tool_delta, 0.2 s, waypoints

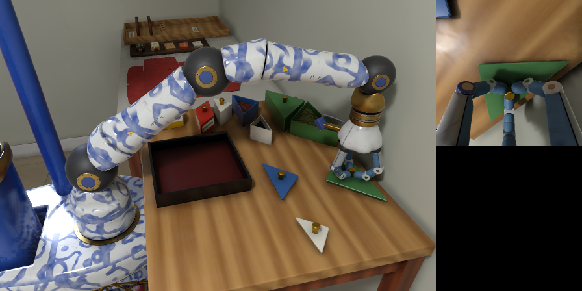R 302 514 620, 1 100 0, 91 -1 42, 10, tips 0 -13 133, 12 7 133, -12 7 133. Base. Camera 1384, -1 56 83, 100 2 0

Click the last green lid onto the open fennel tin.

R500500500500500500490t500509492i486492488m514492487 B501500500
